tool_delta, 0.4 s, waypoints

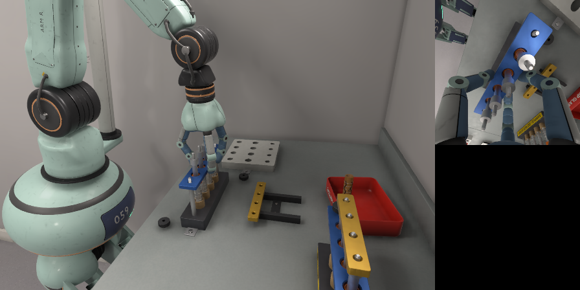R -45 295 560, 0 100 3, 96 1 -29, 43, tips 0 -33 147, 23 15 147, -23 15 146. Base. Camera 406, -3 41 91, 100 7 0

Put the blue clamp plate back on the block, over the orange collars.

R500500501500500500505t500496500i503502500m497502500 B500500500
